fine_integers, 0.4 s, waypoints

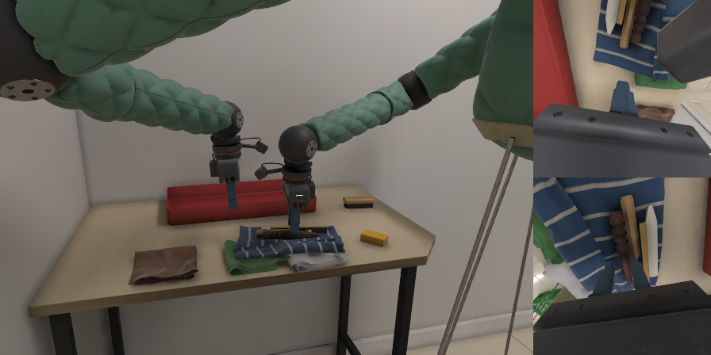R 557 90 46, 9 -5 -99, 81 -58 11, 29. L 662 198 98, -3 -6 -100, -80 59 -1, 0. Base. Camera -55 697 417, 73 -62 -28, -65 -76 0
55715,9006,4602,27175,13893,926,2925,66173,19806,9779,13887,-27510,624,0,0,0,0

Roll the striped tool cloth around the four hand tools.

55522,9014,5947,27172,13894,889,2925,66173,19789,9783,13888,-27510,622,40,-6,3,1
